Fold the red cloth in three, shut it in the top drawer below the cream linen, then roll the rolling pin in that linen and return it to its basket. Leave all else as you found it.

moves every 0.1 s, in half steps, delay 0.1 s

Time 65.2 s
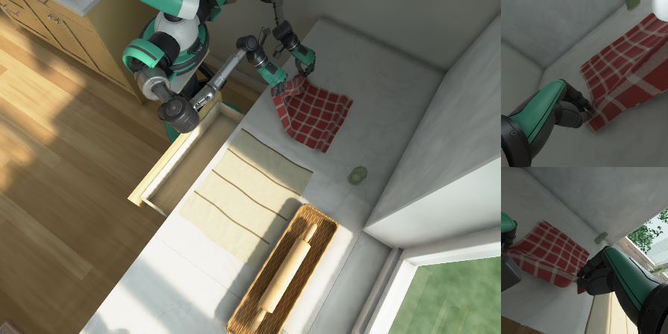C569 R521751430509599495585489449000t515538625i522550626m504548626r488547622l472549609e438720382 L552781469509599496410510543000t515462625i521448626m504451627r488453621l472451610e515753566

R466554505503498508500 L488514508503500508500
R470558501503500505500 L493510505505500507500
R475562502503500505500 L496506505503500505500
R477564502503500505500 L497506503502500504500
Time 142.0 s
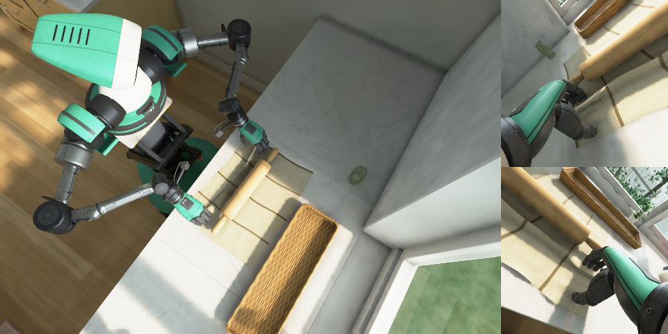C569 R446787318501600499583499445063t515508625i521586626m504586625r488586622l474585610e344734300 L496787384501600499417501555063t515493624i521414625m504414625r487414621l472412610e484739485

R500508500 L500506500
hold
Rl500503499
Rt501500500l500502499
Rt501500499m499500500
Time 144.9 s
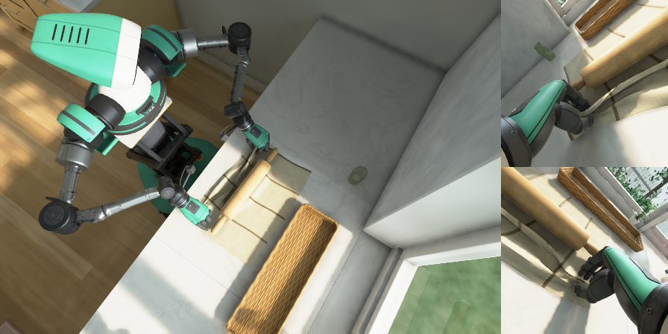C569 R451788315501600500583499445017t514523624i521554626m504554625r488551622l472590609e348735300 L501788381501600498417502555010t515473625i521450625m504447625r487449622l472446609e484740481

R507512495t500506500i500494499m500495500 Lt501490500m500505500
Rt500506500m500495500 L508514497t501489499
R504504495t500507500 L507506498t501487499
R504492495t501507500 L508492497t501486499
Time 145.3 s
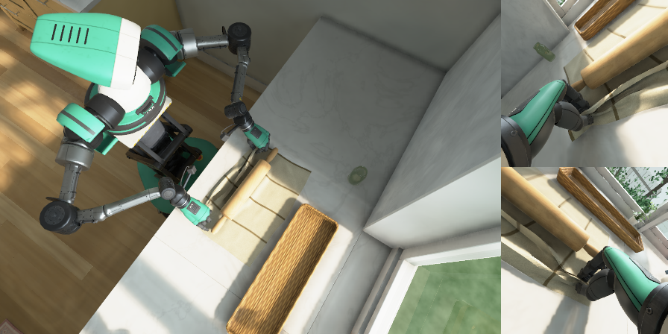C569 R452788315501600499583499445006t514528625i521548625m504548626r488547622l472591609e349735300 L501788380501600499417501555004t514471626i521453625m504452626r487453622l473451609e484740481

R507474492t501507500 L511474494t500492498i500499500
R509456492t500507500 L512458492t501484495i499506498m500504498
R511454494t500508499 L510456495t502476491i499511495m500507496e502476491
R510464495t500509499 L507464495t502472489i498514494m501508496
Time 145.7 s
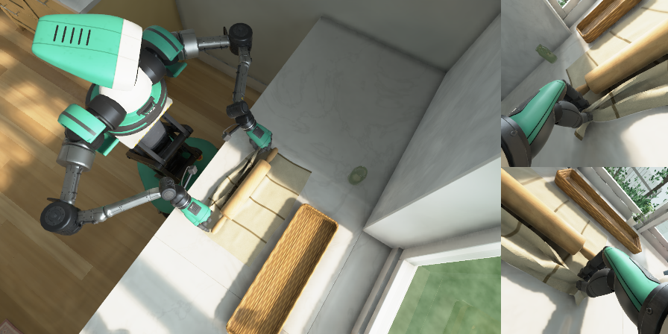C569 R453783313501600500583499445000t515533625i521548625m504547626r488547622l472591609e349734300 L503784379500600499417501555000t515466626i521450626m504451626r487453622l473451609e485739480

R507478495t501509497i500496498m500497498 L507476495m501508496
Rt501517495i499492497m500495497
Rt502524491i498487495m501492496l500499500 Li503515494
R500500500t502525490i498486494m501492496
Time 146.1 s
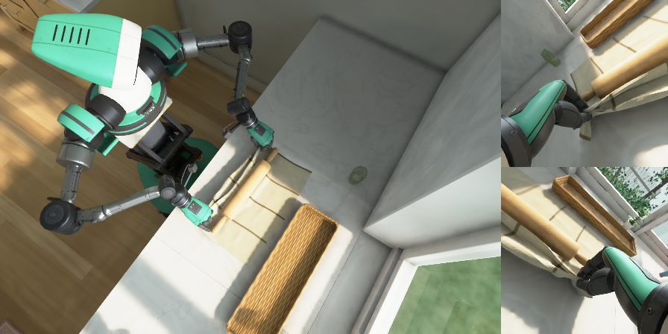C569 R454778313501600499583499445000t515535625i522550625m504548626r488547622l472591609e351732300 L504778378501600499417501555000t515464625i517449625m504453626r487453622l473451609e485736479

Rl500499500
Rl500498501
hold
Ri494489495
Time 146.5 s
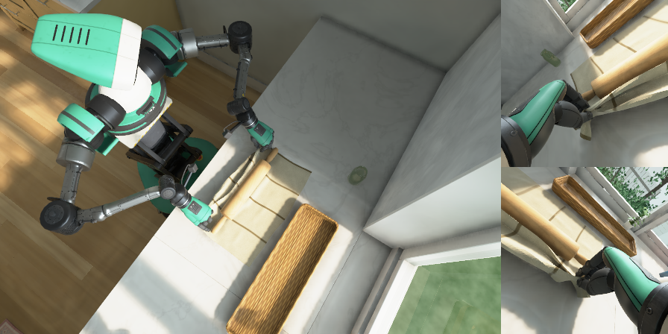C569 R454778313501600499583499445000t516537625i526548625m504548626r488547622l472589609e351732300 L504778378501600499417501555000t516464625i520449626m504453626r487453622l473451609e485736479

Rl500501500
Ri494488495
Ri496487494
hold
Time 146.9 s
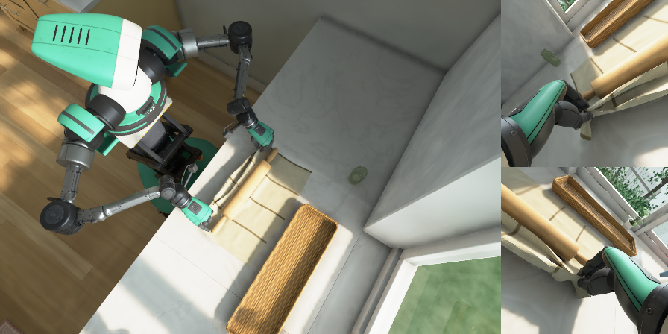C569 R454778313501600499583499445000t514538624i521550626m504548626r488547622l472588610e351732300 L504778378501600499417501555000t516464625i520449626m504453626r487453622l473451609e485736479

Ri502485494
hold
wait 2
R509490492 L507488495502500501500
R522480484 L518476489
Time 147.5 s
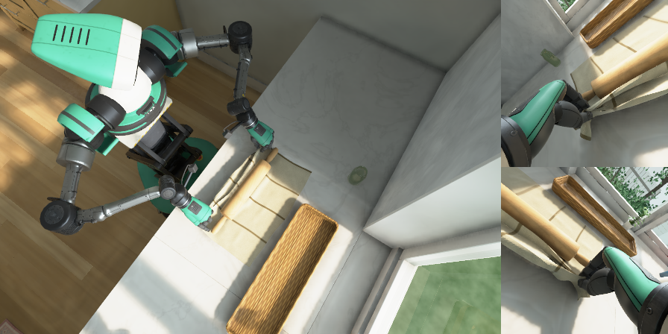C569 R454778313501600499583499445000t513538624i517551626m504548627r488547622l472588610e351732300 L504778378501600499417501555000t516464625i520449626m504453626r487453622l473451609e485736479

R537474476502500501500e531484501 L531472479
R543476472 L541476475
R546480469 L546484471
R549488468 L548490470
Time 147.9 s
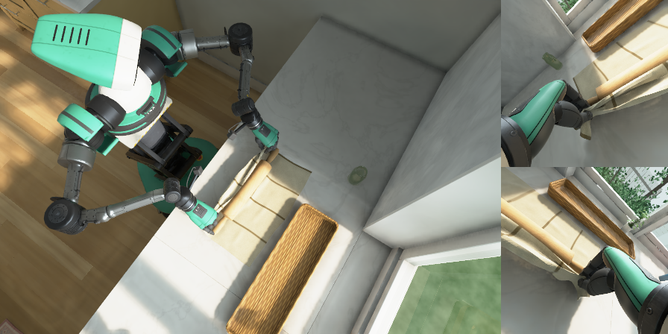C569 R461774308500600500583500445000t513538625i517551626m504548627r488547622l472588610e356730300 L510774375500600500417500555000t516464625i520449626m504453626r487453622l473451609e486735475

R549498468 L548500470
R549504465 L548504470
R549508465 L548508470
R549508465 L546508469e499498462
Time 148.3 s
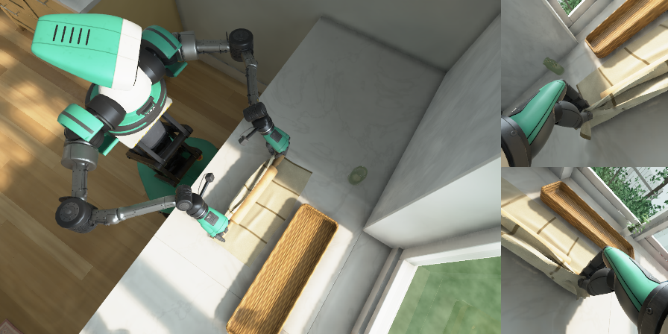C569 R469773303500600500583500445000t513538625i517551626m504548627r488547622l472588610e365730301 L518773369500600500417500555000t516464625i520449626m504453626r487453622l473451609e486735467

R546512469 L545510470e499496459
R543512472 L542510473
R534512476 L534510479
R527506481 L526506485
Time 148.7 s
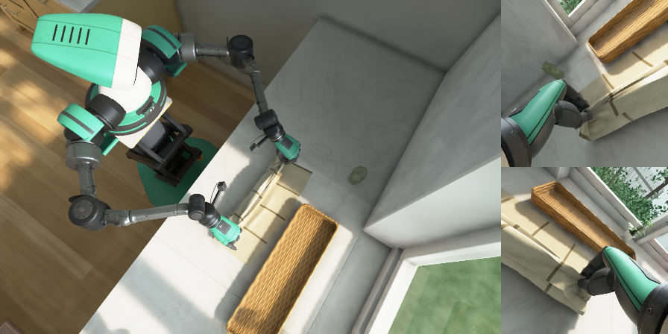C569 R480775296500600501583501445000t513538624i517551626m504548627r488547622l472588610e374731303 L528775362499600500417499556000t516464625i520449626m504453626r487453622l473451609e486735459

L514502493
R504502498 L504502498
R498500499
hold
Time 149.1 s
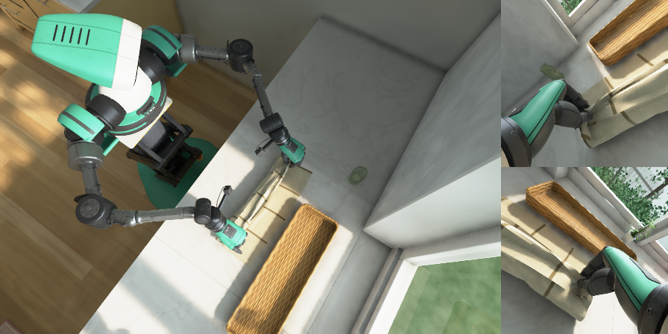C569 R484776293500600500583500445000t513538625i517551626m504548627r488547622l472588610e377731305 L532776360499600500417500555000t516464625i520449626m504453626r487453622l473451609e486735456

hold
hold
hold
hold
R486492509 L488492508
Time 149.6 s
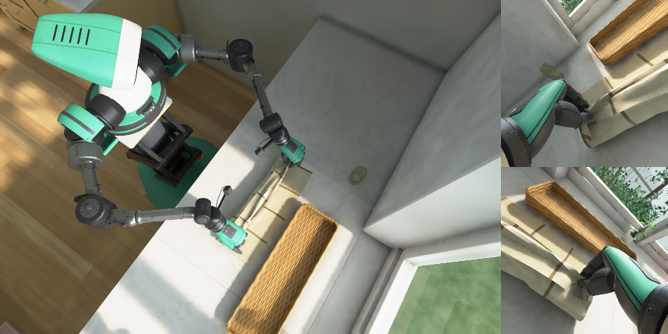C569 R484776293500600500583500445000t513538625i517551626m504548627r488547622l472588610e377731304 L532777360500600500417500555000t516464625i520449626m504453626r487453622l473451609e486735456

R472484520 L474484517
R455478530498500499500 L457478528500500497500
R443478538 L446478538
R438484541 L439484540
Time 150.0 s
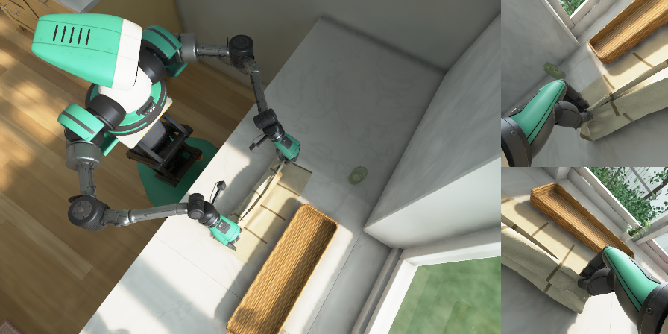C569 R478774297501600499583499445000t513538625i517551626m504548627r488547622l472588610e372730303 L526774364501600499417501555000t516464625i520449626m504453626r487453622l473451609e486735461

R438492544 L439494540e499494550
R439504542 L439506540e498496548
R439510542 L440512538500500503500
R440522541 L442526537
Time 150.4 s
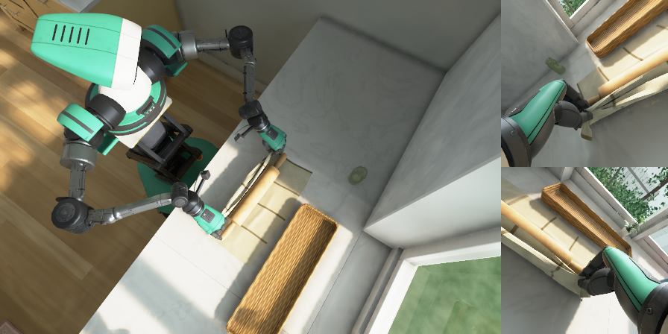C569 R465773305501600499583498445000t513538625i517551626m504548627r488547622l472588610e361730301 L514773372502600499417502555000t516464625i520449626m504453626r487453622l473451609e486734471

R445532539 L447534533
R453540533 L455542530
R462544525 L465544525
R473544519 L474542517
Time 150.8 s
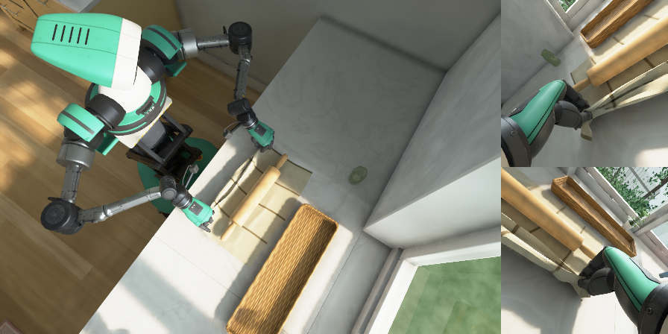C569 R454779312501600499583498445000t513538625i517551626m504548627r488547622l472588610e351732300 L504780379501600499417501555000t516464625i520449626m504453626r487453622l473451609e485737479

R481540513 L482538511
R488532508 L490530505
R493524505 L495524503
R497514503 L496512502
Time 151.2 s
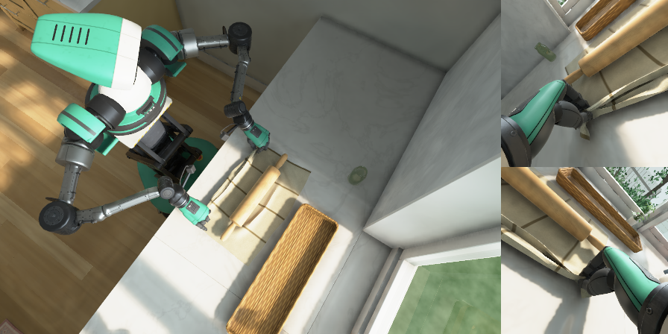C569 R451787315501600499583499445000t513538624i517551626m504548627r488547622l472588610e348735300 L501787381501600499417501555000t516464625i520449626m504453626r487453622l473451609e484740481

hold
L499504502
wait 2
R490508505500500500500t503518493i503488495m500497497r499504501l500502499 L491506508t501479492i500510496m500502498r499496501l498496501
R482508511t502497499i504506501m500516501r498518503l500503499 L481508513498500499500t499502499i502488502m499481502r498479504l495483503e498496511
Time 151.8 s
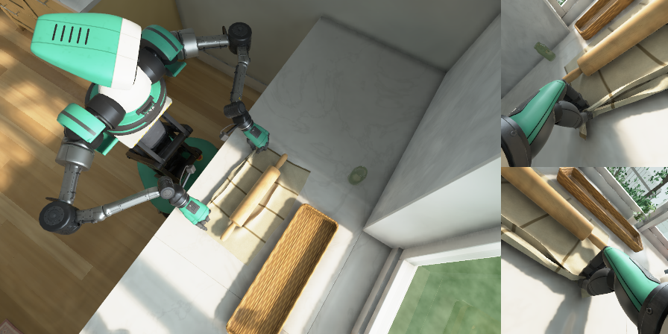C569 R451787315501600499583499445000t513538624i517551626m504548626r488547622l472588610e348735300 L500788381501600499417501555000t516464625i520449626m504453626r487453622l473451609e484740482

R477508514500500500500t501473501i503532501m500539502r498533502e479496500 L476508516t499529500i501468502m500460502r497464502l497463501
R477506514t501464501i500538500m501539500r498539499l501503499 L476506516t499540499i500459499m500459500r499462499l502458495
R480508514t500468500i499535498m501532498r500523498l501503499 L477508517t500541497i500462496m502467498r502476497l503475495
R481508513t500485499i499522496m501522496r501508498 L477508514t500530495i500480496m502479496r503488498l502487496
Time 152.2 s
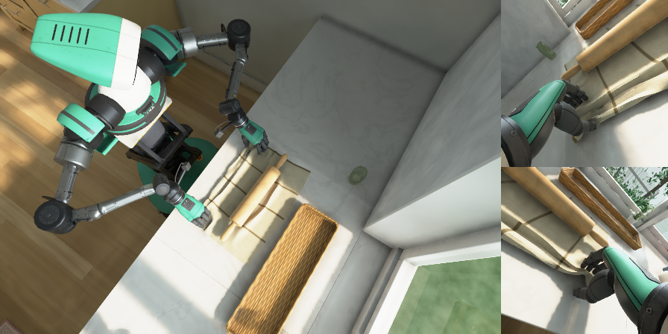C569 R446787318502600499583497445058t515511626i521583627m504583626r485584624l472591609e345734300 L496788384502600498417503555062t515491625i521413627m503413627r485414624l470410609e484739484

R482504511t500495499i500508498m501514497r502505498l500502499 L478506513t500520495i500495499m501493498r502492498l502496499
R482502511 L481504513t501511497m500499500
R488502508i500496501m500498501 L486502509t501503499i500502501m499503501l501499500
Rt500496499i500495501m499493502 Lt501498501r500499500
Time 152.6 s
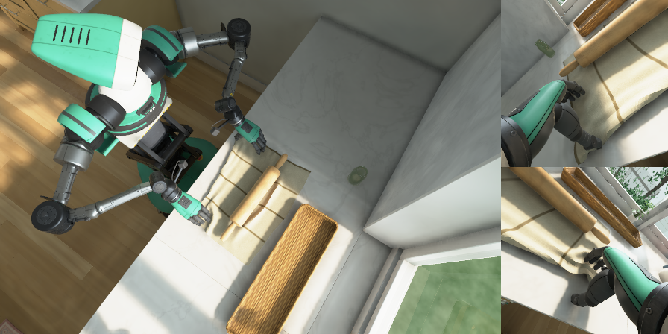C569 R443788320502600499583498445078t515505624i521596624m505600623r487591621l473591609e342735301 L492788386502600498417502555096t516516620i521403625m505401624r487404621l473405607e483740487

Rm499492502 Lt500493503i500502501r500502500l499500500
Rt500496499 Lt499484505i500505501m500503501r500506500l500504502
Rt500497500 Lt499478505i500508501m500505501
Rt500500501m500498501 Lt500474503i500510500m500506500
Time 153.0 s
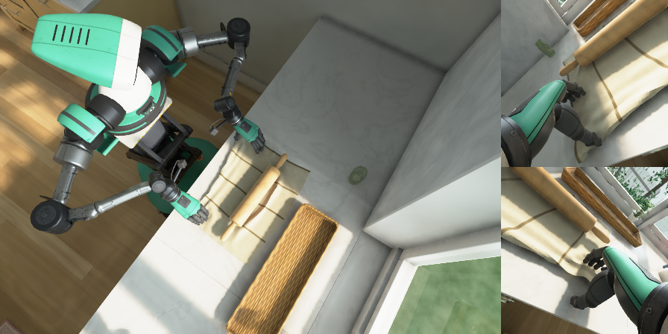C569 R443788320502600499583498445076t515501624i521592625m504593625r488592621l473590609e342735301 L491788387502600498417502555093t516511623i521405626m504402625r487406621l472405607e483740487

Rt500501501m500498501 Lt500478502i500507500
Rt500502501 Lt501485500m500503500r500502500l500502501
Rt500502500m500497500 Lt500510498i500489499m500496500r500494500l500495498
Lt500515498i500489499
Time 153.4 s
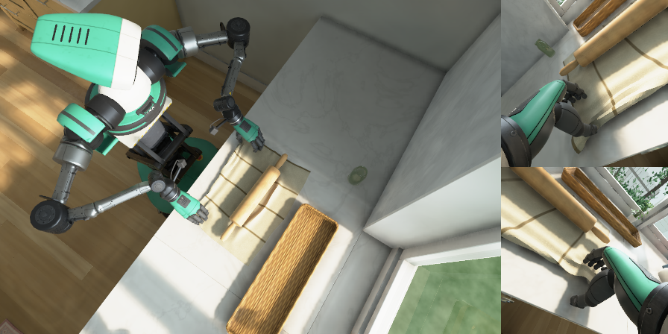C569 R443788320502600499583498445076t515501625i521591625m504592625r488592621l473590609e341735301 L491788387501600499417501555064t515491626i521415626m504408625r487410621l472408608e483739487

Rt500503500 Lt500517498
Lt501511498
Lt501506499
hold
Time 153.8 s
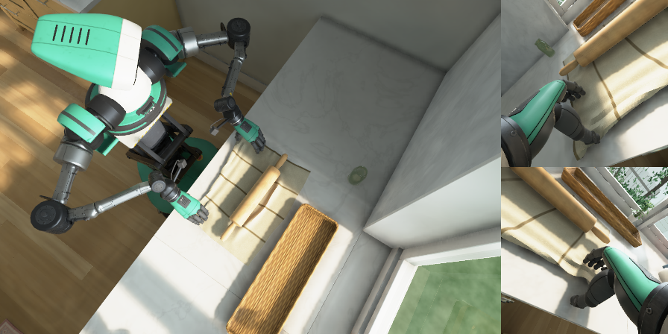C569 R443788320502600499583498445075t515501624i521591625m504591625r488592621l473590609e342735301 L491788387501600499417502555088t514507624i521404625m504404625r487403621l472403606e483740487

Rt500503500m500499501 Lt501500500
Ri500498500m500497501r500498500l500499500 Lt501497501i500502500m500501500r500502500l500501500
R500496500t500507500i500492500m500493500r500492500l500495500 L500496500t500489501i500508500m500507500r500507500l500505502
R500484500t500511500i500488500m500489500r500488500 L500486500502500501500t500483501i500513500m500512500r500513500l500508503
R497474503t500505500i500498500m500499499r500494500 L499480502t500484501i500513500m500512500r500513500l500509503
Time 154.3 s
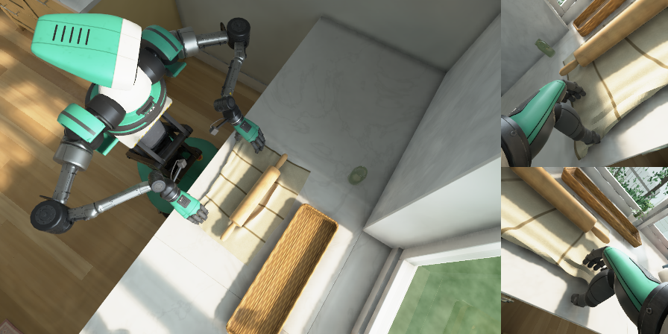C569 R443787320502600499583498445065t515506624i521586625m504587625r488587621l473586610e341735301 L491788387501600499417502555080t515504624i521410625m504408625r487408621l472406607e483740487

R492470506502500501500t501513499i500495500m500498499r500495500l499497500 L493478505t500487500i500506500m500510500r500505500l500509501
R488486508t500502500i500497500m500496500r500498500 L488488508t500495500i500504500m500505500r500505500
R489504506t500503500i500497500m500498500r500496500l500495500 L488502508t500496500m500503500l500504500
R493520505t500498500r500499500l500498500 L493516505m500501500r500506500l500505500
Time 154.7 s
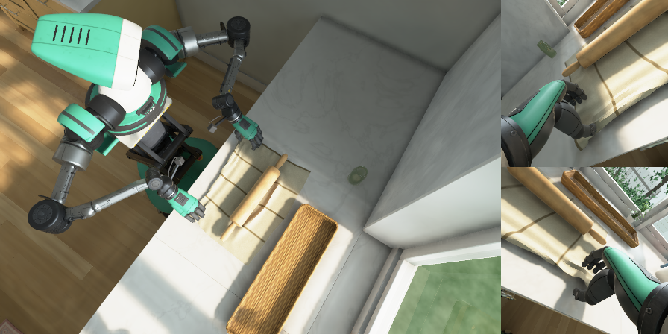C569 R441783321501600500583499445050t515516624i521580625m504581625r488580621l472582609e340733301 L490785388501600499417501555054t515489624i521420625m504420625r487418621l473417609e483738487

R497522503t500499500m500499500r500501500l500501500 L499520502t500490500i500506500m500503500r500506500l500506500
R500520500i500499500r500501500l500502500 L500516500t500498500i500501500m500501500r500499500l500499500
R500516500 L500512500i500499500r500498500l500498500
R500510500 Lm500499500r500497500l500497500
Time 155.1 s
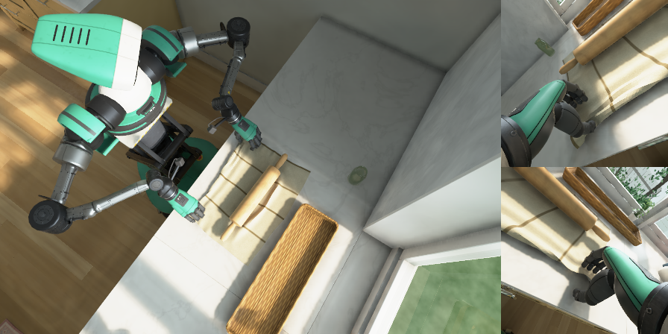C569 R441787322501600500583499445051t515515624i521579625m504580625r488580621l472582609e340735301 L489788388501600499417501555046t515484624i521423625m504422625r487422621l472420609e483740488

Rm500499501
Lt500503500
hold
Lt500504501
hold
Rt500504500i500496500m500496501r500496500l500496500 L500506500t500497501i500504500m500504500r500504500l500504500
R501508498t500505500i500495500r500495500l500495500 L503508500t500496500i500505500m500505500r500505500l500505500
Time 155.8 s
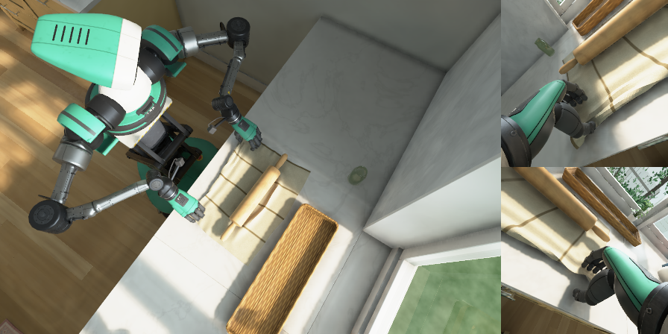C569 R441788322502600499583498445050t515514624i521579625m504580625r488580621l472582609e340735301 L489788388501600499417501555049t515485624i521421625m504421625r487420621l472418609e483740488

R503510497i500495500m500495500r500495500l500495500 L504510498t500496500i500505500m500505500r500505500l500505500
R505510497t500504500i500495500m500495500r500495500l500495500 L507510498t501495500i500505500m500505500r500505500l500505500
R505510497t500504500i500495500r500496500l500495500 L508510497i500505500m500505500r500505500l500505500
R505510497i500495500m500496501r500496500l500495500 L510510495t501495500i500505500m500505500r500505500l500505500
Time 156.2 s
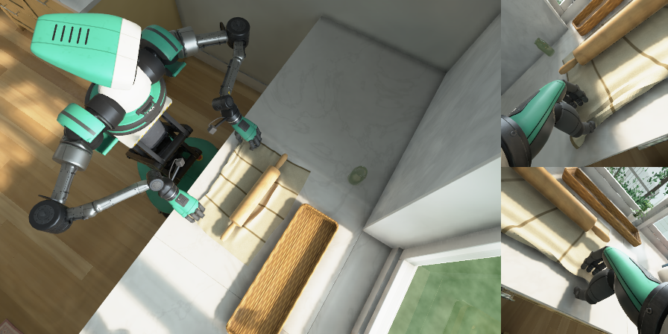C569 R441788321502600499583498445040t515519624i521574625m504575625r488574621l472576609e340735301 L489788388500600499417501555042t514484625i521427625m504427625r487426621l472424609e483740487

R504510495t500504500i500495500m500496501r500496500l500495500 L508510494t501494500i500505500m500505500r500505500l500505500
R504510495i500495500m500496501r500496500l500495500 L507510495i500505500m500505500r500505500l500505500
R504510498t499504500i500495500m500496500r500496500l500495500 L508510497t501493500i500505500m500505500r500505500l500505500
R504510498t499504500i500495500m500496500r500496500l500495500 L508510497t501493500i500505500m500505500r500505500l500505500
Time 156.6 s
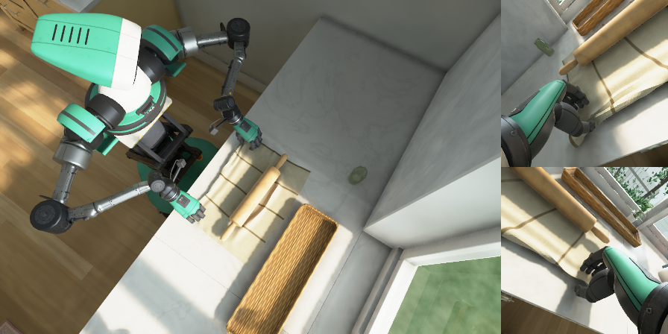C569 R442788320502600499583498445031t516523624i521569625m504570625r488569621l472570609e341735301 L491788387500600499417500555035t514482625i521433625m504433625r487432621l472430609e483740487

R505510497t500504500i500495500m500496500r500496500l500495500 L510510495t501492499i500505500m500505500r500505500l500505500
R505510497t500504500i500495500m500496501r500496500l501495500 L508512494t501492499i500505500m500505500r500505500l500505500
R505512497t500504500i500495500m500497501r500496500l501495500 L507512495t501492500i500505500m500505500r500505500l500505500
R504512495t500504500i500496500m500496501r500496500l500495500 L507510495i500505500m500505500r500505500l500506500
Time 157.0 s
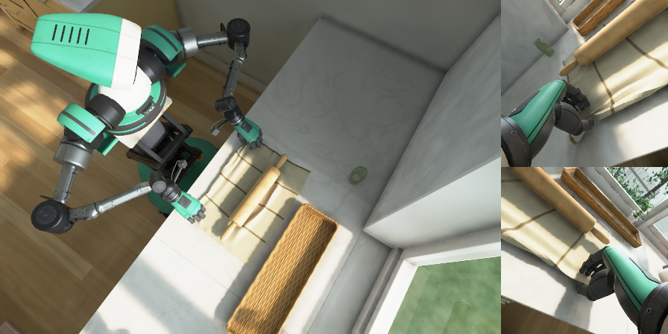C569 R444788320502600499583498445020t515528624i521562625m504564625r488563621l472563609e342735301 L492788386500600499417501555022t514476624i521440625m504440625r487439622l472437609e483740486

R504512495t500504500i500495500m500496501r500496500l500495500 L508510497t501494500i500505500m500505500r500505500l500506500
R504512495t500504500i500496500m500496501r500496500l500495500 L510512495t501493500i500505500m500505500r500505500l501506500
R505512497t500504500i500496500m500496500r500496500l500495500 L510512495t500492500i500506500m500505500r500505500l501506500
R505512497t500505500i500496500m500496500r500496500l500495500 L507512495t500493500i500506500m500505500r500505500l500506500
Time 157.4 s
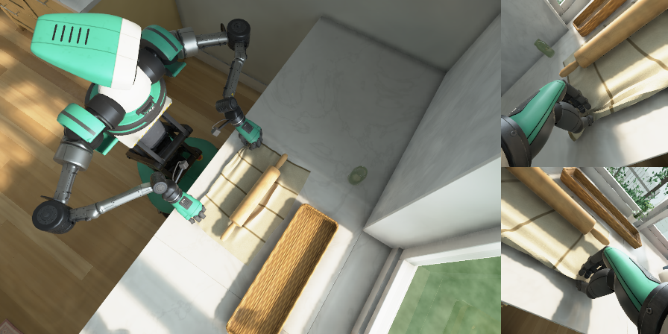C569 R445788319502600499583498445009t515533624i521556625m504558625r488558621l472557609e343735301 L493788386500600499417501555010t515471625i521446626m504446626r487446622l472445609e483740486

Rt500505500i501496500m500496501r500496500l500495500 L507512495t501499500i500506499m500505500r500505500
R501512498t500505500i501496500m500497501r500496500l500496500 Lt501492498m500502499r500504500
R501508498t500506500i500496500m500496501r500495500 L504508498t502482495i499508497m500504498r500503500
R501494498t500502499i500495499m500501500r500495500 L504494498t503474492i499511496m500505497e500490500
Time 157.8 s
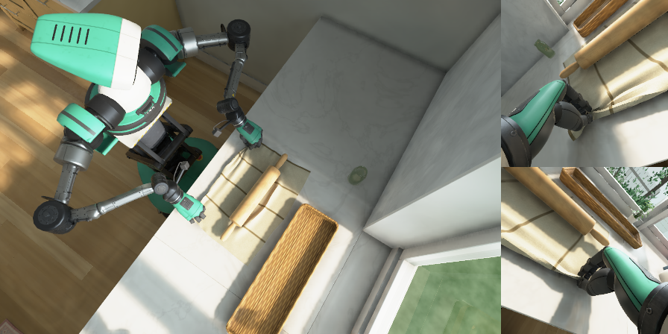C569 R445788318502600499583498445001t515536625i521552625m504553625r488553621l472550609e344735300 L494788385501600499417501555002t514468625i521452625m504451626r487452622l472450609e483740485

R505476497t500507498i500497499m500499500r500495500 L508476497t503474491i499511495
R511458494t501516495i499493497m500496498 L512456492t503475491i498512495m501507497
R512450492t502524492i498490496m500494498 L512450492t503476491i497513494
R511458494t502526490i498487495m500494497 L509458492i498514494m501507497
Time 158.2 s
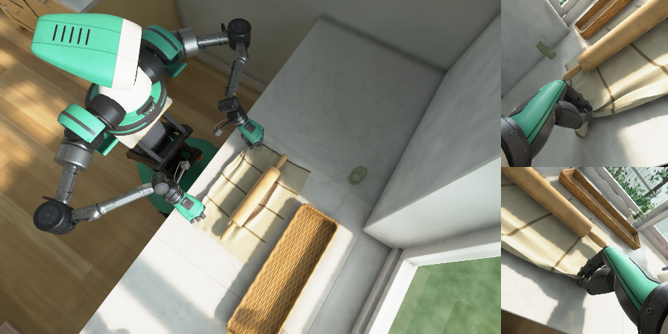C569 R446785318501600500583499445000t515537625i522551626m504553625r487548622l472549609e344734300 L495785385500600499417501555000t515464625i523451625m503451625r487453622l472451609e484738485

R508472494 L508472494
R505488497i499484494 L505486497t504477491
Rm501495498 Li502515494
Rt503524490
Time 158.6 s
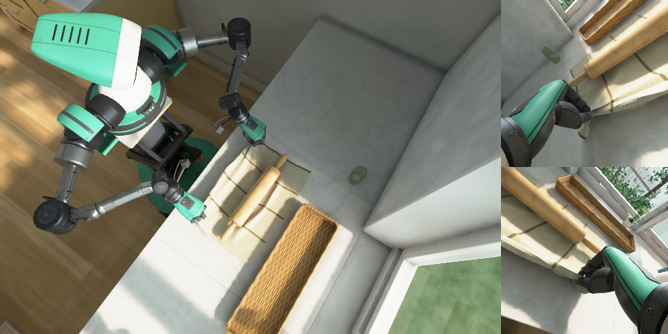C569 R448777316501600500583499445000t515540625i520553626m503550625r488547621l472549609e346732300 L497777383501600499417501555000t513463625i517449625m504451626r487453622l472451609e484736483

hold
Rt503525490
hold
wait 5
R512488492 L512490492
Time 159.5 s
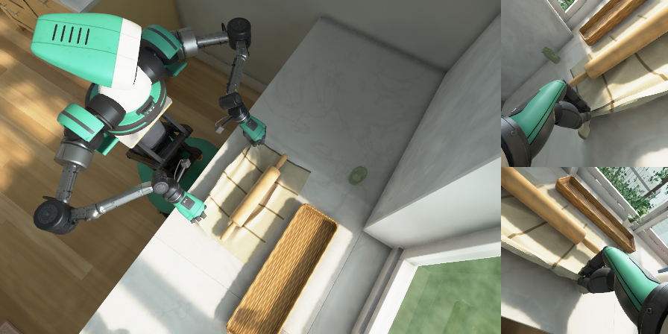C569 R448777317501600500583499445000t515540625i520553626m504550625r488547621l472549609e346732300 L497777383501600499417501555000t513463625i518450625m504451626r487453622l472451609e484736483

R526476483 L526478483
R541466472 L539464473
R549462465e540480500 L547460467
R554464462 L554464465
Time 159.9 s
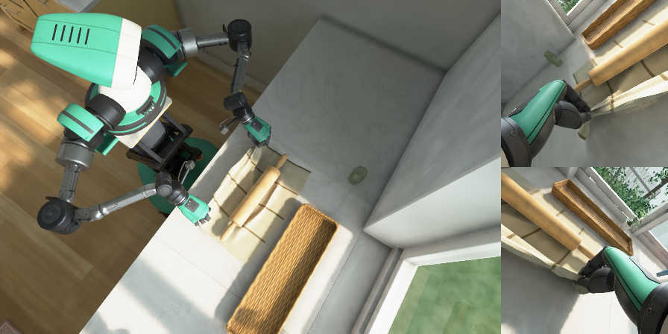C569 R454772313501600500583499445000t515540625i520553626m504550625r488547621l472549609e350731300 L503772379500600499417501555000t513463625i518450625m504451626r487453622l472451609e485735480

R558470461500500500500 L557470462500500500500e506482457
R561480460 L560480462
R562486459 L562488459
R562498456 L562500459
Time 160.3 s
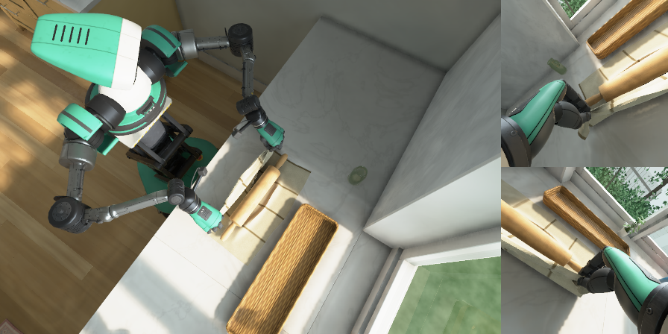C569 R466767305500600500583500445000t515540625i520553626m504550625r488547621l472549609e360728301 L514767372500600500417500555000t513463625i518450625m504451626r487453622l472451609e486732472

R561508458 L562508459
R558522461 L558522463
R556534464 L554534465
R546544469 L546542471
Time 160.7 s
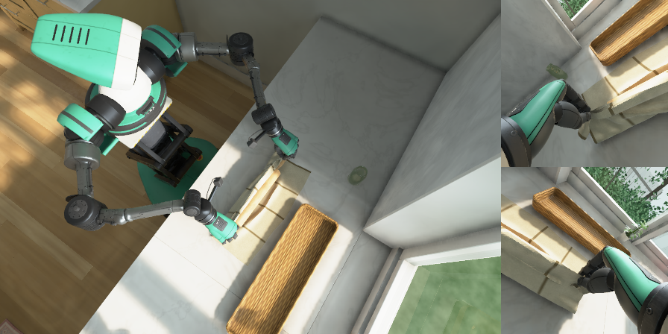C569 R477768298500600500583500445000t515540625i520553626m504550625r488547621l472549609e371728303 L525769365499600500417499555000t513463625i518450625m504451626r487453622l472451609e486733462

R536546473 L537544476
R526538480 L527538484e497508476
R519526487 L519528487
R510514495 L511512494500500497500
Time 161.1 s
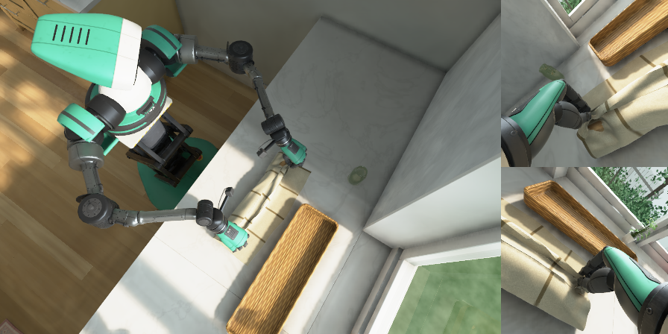C569 R486777292500600500583500445000t515540625i520553626m504550625r488547621l472549609e378732305 L534778359499600500417500555000t513463625i518450625m504451626r487453622l472451609e485736455

hold
R498500499
L499500502
hold
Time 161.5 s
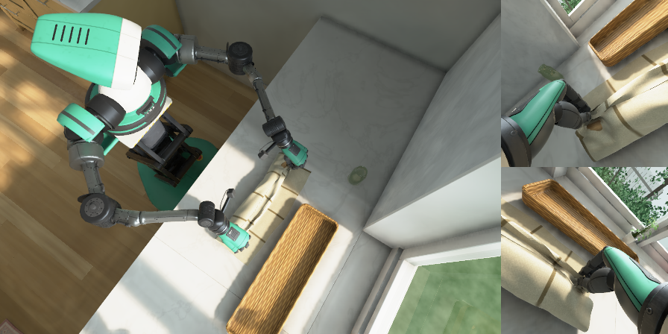C569 R486779291500600500583500445000t515540625i520553626m504550625r488547621l472549609e380732306 L534779358500600500417500555000t513463625i518450625m504451626r487453622l472451609e485736453

hold
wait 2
R503498500t503524490 L504500498m501506497r500499500
R507498495t502512495i500495498m500504500r499509502l498508502 L508500497t503491497i502504499m500493501r499489502l496490502
R510500495t501488500i501516501m500516501r499521502l497523502 L510500495t502518501i503476503m500470502r498470504l496469502
